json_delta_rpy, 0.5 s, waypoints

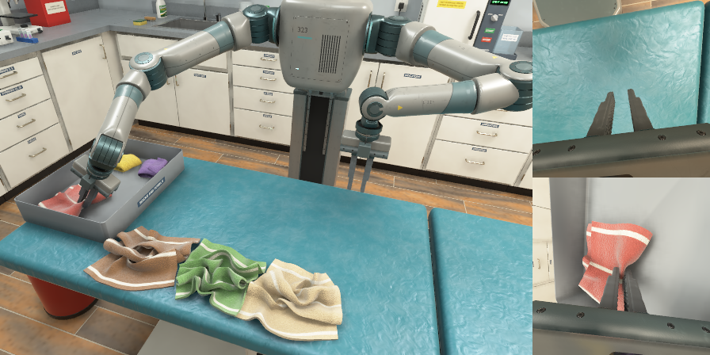R 709 -589 36, 0 -56 -83, 1 83 -56, 10. L 467 215 133, 0 0 -100, 0 100 0, 26. Base. Camera 1355 207 724, -79 -24 -56, -31 95 3

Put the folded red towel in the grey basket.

{"right": {"position": {"x": 0.4, "y": 3.0, "z": 2.5}, "rotation": {"roll": 1.8, "pitch": -0.1, "yaw": 0.0}, "grip": 0.28}, "left": {"position": {"x": 0.0, "y": -0.1, "z": 0.0}}, "base": {"forward": 0.0, "left": -0.2, "turn_left": 0.0}}
